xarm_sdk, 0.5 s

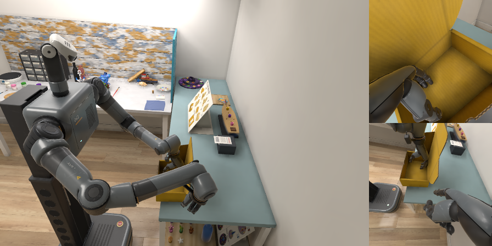R 604 -252 1032, -40 -29 -87, 33 84 -43, 0, tips 39 70 102, 32 132 108, 6 30 78, -12 26 75. L 516 67 895, -47 0 -88, -88 1 47, 62, tips 17 -7 123, 27 -84 125, 6 -87 124, -16 -87 121. Base. Camera 576 -792 1838, -1 83 -56, 100 5 7
right.set_servo_cartesian([604.4, -252.2, 1031.8, -153.5, -13.7, 151.8])
right.set_gripper_position(0)
right.move_thumb(39.2, 70.4, 102.0)
right.move_index(31.9, 131.8, 108.2)
right.move_middle(5.6, 30.3, 77.8)
right.move_ring(-11.6, 25.5, 74.6)
left.set_servo_cartesian([516.3, 66.5, 895.4, 152.2, -0.4, -90.3])
left.set_gripper_position(545)
left.move_thumb(16.8, -7.5, 123.1)
left.move_index(27.0, -84.1, 124.8)
left.move_middle(5.6, -86.9, 124.4)
left.move_ring(-16.1, -86.5, 121.0)
base.move(0.0, 0.0, 0.0)

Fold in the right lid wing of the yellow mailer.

right.set_servo_cartesian([605.9, -210.6, 1004.3, -153.5, -13.8, 151.7])
right.move_thumb(39.2, 70.3, 102.0)
right.move_index(33.1, 138.4, 101.7)
right.move_middle(5.6, 33.6, 71.2)
right.move_ring(-11.9, 29.7, 66.6)
left.set_servo_cartesian([516.2, 66.4, 883.2, 151.3, -0.4, -90.4])
left.set_gripper_position(647)
left.move_thumb(16.9, -7.3, 123.1)
left.move_index(29.0, -102.1, 122.8)
left.move_middle(5.6, -90.9, 125.4)
left.move_ring(-15.8, -86.7, 121.0)
